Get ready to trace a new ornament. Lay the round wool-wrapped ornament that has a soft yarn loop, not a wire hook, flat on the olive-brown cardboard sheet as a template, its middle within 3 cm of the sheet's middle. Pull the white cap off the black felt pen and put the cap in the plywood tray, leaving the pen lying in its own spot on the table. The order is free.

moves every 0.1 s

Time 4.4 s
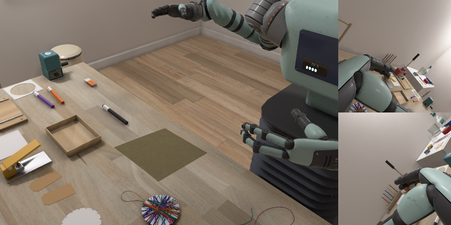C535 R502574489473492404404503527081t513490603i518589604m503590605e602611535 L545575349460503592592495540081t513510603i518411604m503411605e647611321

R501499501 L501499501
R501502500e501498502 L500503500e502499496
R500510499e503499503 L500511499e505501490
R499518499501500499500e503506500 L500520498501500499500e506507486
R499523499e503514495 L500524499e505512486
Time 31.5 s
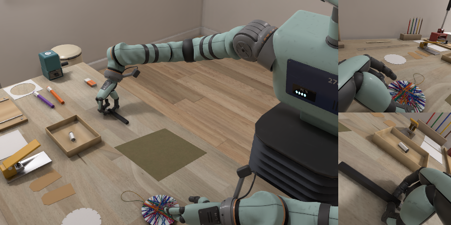C535 R452652463517597483427501432003t515528590i516548592m505538552e524620525 L509639358458557571589508545035t512493605i513428605m506463562e613594311

Lt500501500i500497500m499500501
Lt500510500i500487498m499498511
Lt500523496i502474493m498478530
Lt500532489i504469488m498445532
Lt499528486i504474487m499432517
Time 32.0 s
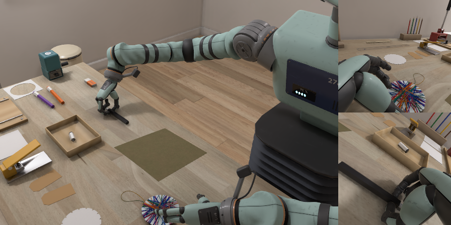C535 R452652463517597483427501432003t515528590i516548592m505538552e524620525 L509639358458557571589508545081t512519599i516400597m503431597e613594311

Lt498517488i503485490m500449501
Lt501507493
Lt501503496m500490495
hold
Rt500503499i500497499 L499500501500499500500t500496504i500505505m500504505
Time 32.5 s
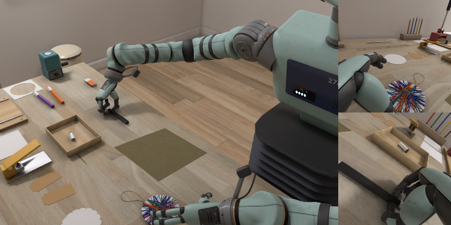C535 R452652463517597483427501432003t515527590i516548592m505538552e524620525 L509639358458557571589508546081t513531589i518390590m503391591e613594311

R502498500t499500500i500499500 L494502504500496500500t500490508i500511509m500510508
R501497500t500499500i500501500 L490503506500494500500t500491508i500502501m500500499
R501497500t500498500i500502500 L487505508500493500500t500488507i500508504m500503500
R501493500t501498500i500502500 L485507508499493501500t500502499i500504503m500504503e487520512
R501487500t500497500i500503500 L486511508499493501500t500503498i500503503m500503504e487522513
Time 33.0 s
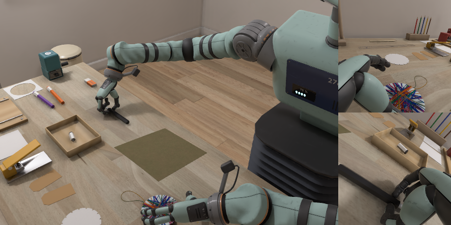C535 R452651463517597483427501432006t515525591i516550592m505538552e524619525 L502642361452557566584508554081t512519598i518399597m503397596e609602315

R501477502499500499500t499495500i499507500m500499504 L490513506500494501500t500502498i500502502m500503503
R501467506496500497500t499497500i499506499m500498506 L495513503t500498501m500502502
R500465511493500494500m500499507 L499510501500498500500t500493503i500506503m500504501
R499474516491500491500m500500505 L502508501t501481507i500515505m500509502
R499483519489500489500m500500504 L502504501t500499501i500501500m500501500
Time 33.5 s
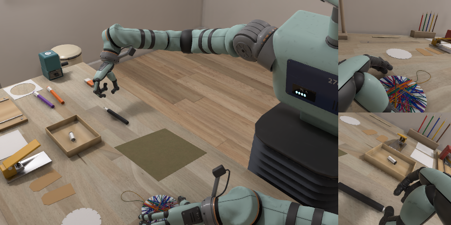C535 R452637468525593474427501432013t514521591i515557591m505536559e522611527 L499649363448557563580508559081t513516600i517407601m503403600e607611319

R498488520488500489500m500500503 L501501500t500505498i500495498m500498500
R498490519488500489500 Lt501510496
R499490519488500489500 Lt499508497m500498500
R499491519489500489500 Lt498505498
R499491520489500489500e489498491 Lt498500500m500499500
